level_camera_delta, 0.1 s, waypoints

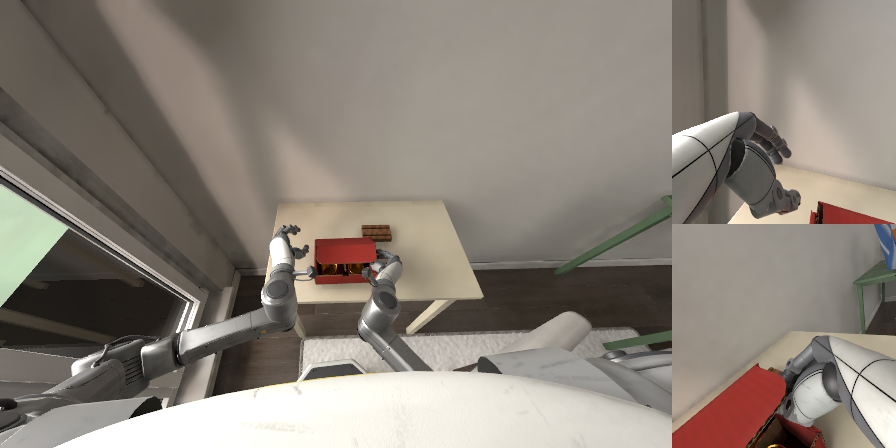R 134 671 375, -34 58 74, 89 -4 45, 1, tips 17 41 134, 26 60 136, 6 56 134, -11 46 61. L -113 598 394, 34 66 67, 59 41 -70, 43, tips 14 -21 134, 25 -80 136, 7 -80 136, -11 -44 71. Base. Head -6 53. Camera 799, 0 80 61, 100 0 0

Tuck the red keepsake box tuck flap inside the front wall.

R500501500501499499499t501507498i499493498m501498499r500500499 L516480525501512516501t500500500i500500500m500500500r500500498 B500500500 E500499
